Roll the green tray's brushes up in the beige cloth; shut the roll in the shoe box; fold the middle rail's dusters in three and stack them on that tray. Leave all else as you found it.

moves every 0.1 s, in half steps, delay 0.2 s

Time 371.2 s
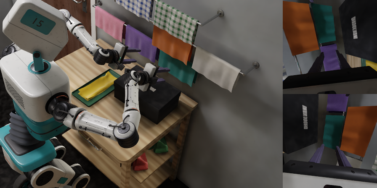C544 R552799597564542564530409530050e506776479 L516799634564542564470591470051e422758645

hold
hold
Le504518509
Le512548521
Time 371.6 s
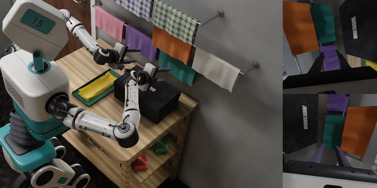C544 R552799597564543564530410530050e506776479 L516800634564542564470591470051e422758645

Le517568523
Le520578518
Le519582512
Le515578507
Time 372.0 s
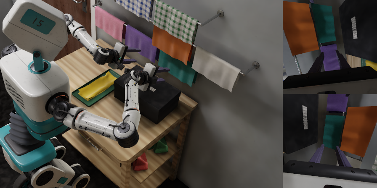C544 R552800597564543564530410530050e506776479 L516800633564543564470590470051e426771649

L500502500e515576499
Le515580490
Re500500500 Le513578484
Le511574479
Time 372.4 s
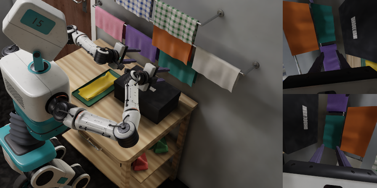C544 R552799597564543564530410530050e506776479 L516800633564543563469590470051e429789649

Le509574473
R500502500 L500500500e509570467
Le507568461
R508496503506500493500 L505498502506498493500e503546473
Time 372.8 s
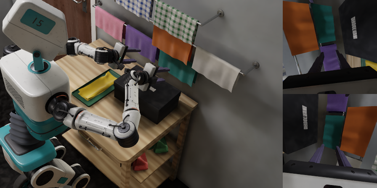C544 R552800597564543564530410530050e506776479 L516800634564543563469590470051e431805643

R517494506513500484500 L511494507513498489500
R522496507516498481500 L515492507518498485500
R521492505519498482500 L517492506517498483500
R519490506521498481500 L517492504516498481500
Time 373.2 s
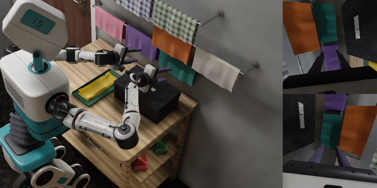C544 R555799599567532567522405523050e506779478 L518799635566533567476594477051e431811641

R517490506520498480500 L517492504518498480500
R517492506518498480500 L517494506519498482500
R517492506520498480500 L515494507519500482500
R517492506520498480500 L515492505521500481500
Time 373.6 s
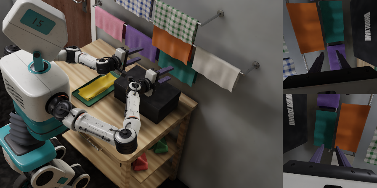C544 R559797600569512571508401509050e506785477 L522797636568514572490599490051e430812642

R515494507520498480500 L513492506521500481500
R514492508520500480500e512510515 L513494506520500480500
R514494508520500480500e514510520 L513494506520500480500
R513492506522498479500e515516522 L513496506520500480500
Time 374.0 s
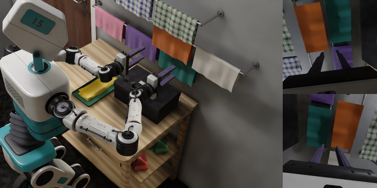C544 R563796601569491572493400494050e508788479 L525795637569493572505600505051e429814643

R513496506522498479500e516518526 L511496507522500479500
R511494507522500479500 L511496507522498479500
R507496508522500479500 L509498507522498479500
R509498507522500479500 L508498505524500478500
